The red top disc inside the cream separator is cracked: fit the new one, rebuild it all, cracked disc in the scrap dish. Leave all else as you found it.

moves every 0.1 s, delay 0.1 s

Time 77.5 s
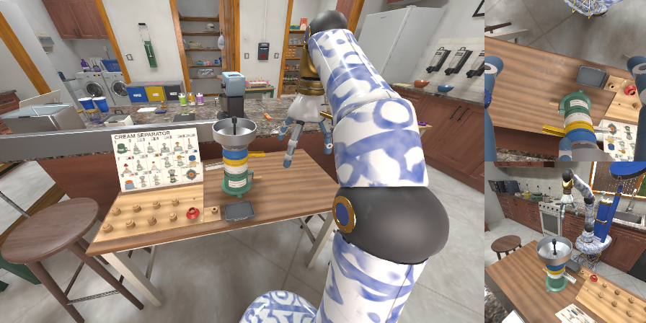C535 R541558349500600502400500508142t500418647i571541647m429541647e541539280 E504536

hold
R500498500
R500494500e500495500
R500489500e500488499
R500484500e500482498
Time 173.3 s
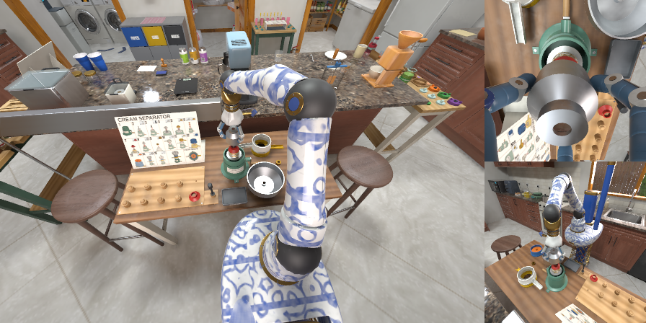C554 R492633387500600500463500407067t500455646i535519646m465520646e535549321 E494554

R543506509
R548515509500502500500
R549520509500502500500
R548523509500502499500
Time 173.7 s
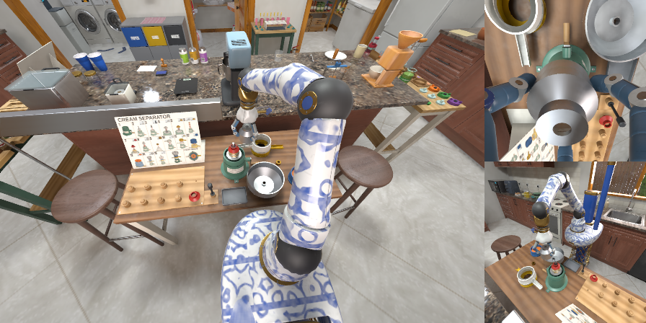C554 R511636391499600500460500408067t500455646i535519646m465520646e544549320 E494554

R548524509500502499500
R547526509500502500500
R546527509500502500500
R545528509500502500500
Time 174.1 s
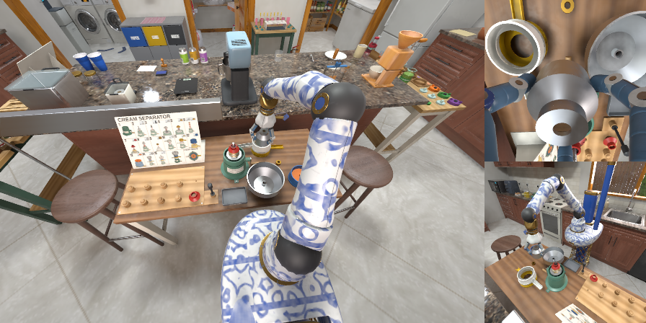C554 R532647395500600500457500410067t500455646i535519646m465520646e553554324 E494554

R544529509501502500500
R544529509501502499500
R544530508500502499500
R543531509500502500500
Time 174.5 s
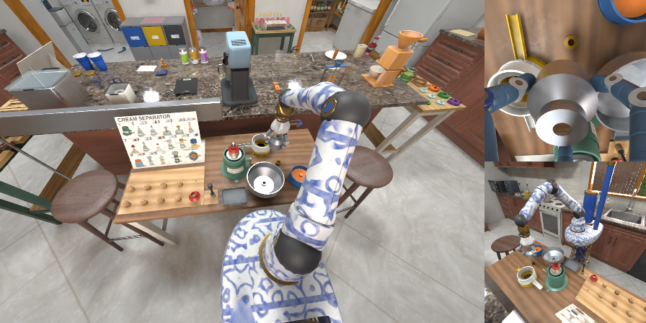C554 R551660399500600500455500411067t500455646i535519646m465520646e561562328 E494554

R542533508501502500500
R541534508501502500500
R540534508501502499500i478490493
R536534507501502499500
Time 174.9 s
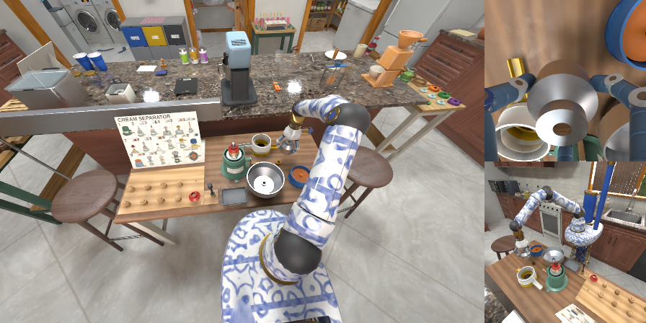C554 R569674403499600499452499412067t500455646i535519646m465520646e570574333 E494554

R530532506501502500500
R521526504
R512520503501501499500
R504511501
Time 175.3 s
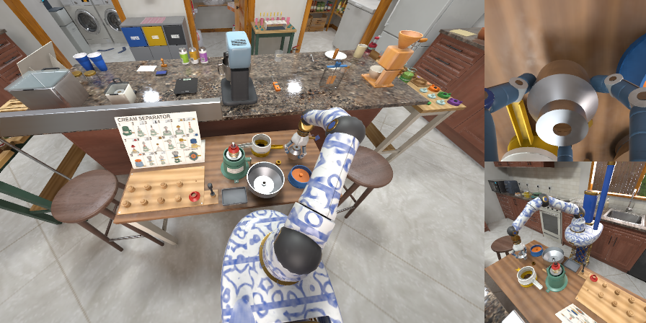C554 R581687405499600500450499413067t500455646i534520646m465520646e574584336 E494554

hold
R500499500
hold
hold
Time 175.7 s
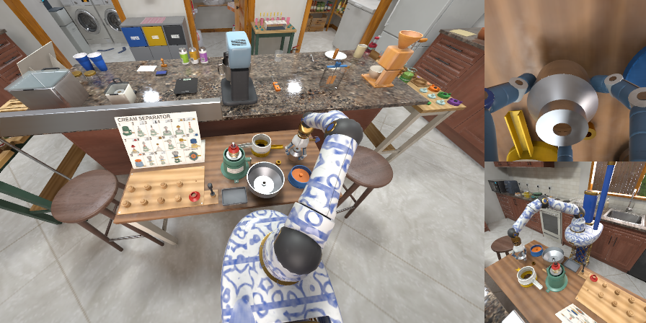C554 R582689405500600500450500414067t500455646i534520646m465520646e574585336 E494554

R500503500
R500506500
R500507500
R500506499
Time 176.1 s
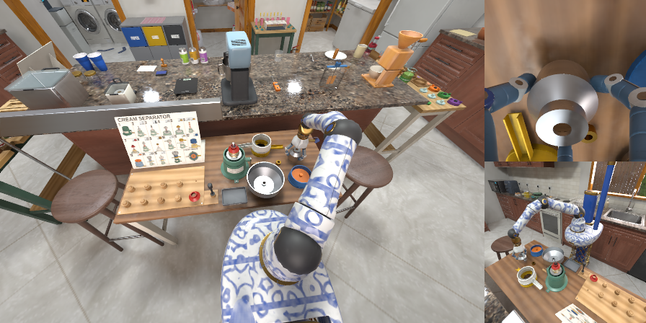C554 R582691405500600500450500414067t500455646i534520646m465520646e574586337 E494554

R500505499
R500504500
hold
hold
